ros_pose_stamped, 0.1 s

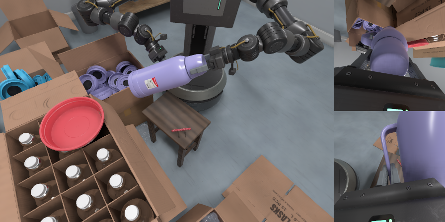R 461 -114 651, 38 72 -59, 90 -13 42, 9. L 539 3 759, 8 -88 -48, 96 -7 28, 91. Camera 1130 4 1277, -55 -12 -83, -19 98 -1
right_pose: {position: {x: 0.4610, y: -0.1136, z: 0.6513}, orientation: {x: -0.612, y: -0.647, z: -0.438, w: 0.123}}
right_gripper: {position: 0.0089}
left_pose: {position: {x: 0.5387, y: 0.0030, z: 0.7595}, orientation: {x: 0.674, y: 0.533, z: -0.282, w: 0.427}}
left_gripper: {position: 0.0910}

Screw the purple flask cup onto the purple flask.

right_pose: {position: {x: 0.4617, y: -0.1129, z: 0.6543}, orientation: {x: -0.608, y: -0.648, z: -0.444, w: 0.117}}
right_gripper: {position: 0.0004}
left_pose: {position: {x: 0.5367, y: -0.0005, z: 0.7574}, orientation: {x: 0.681, y: 0.528, z: -0.283, w: 0.421}}
left_gripper: {position: 0.0813}
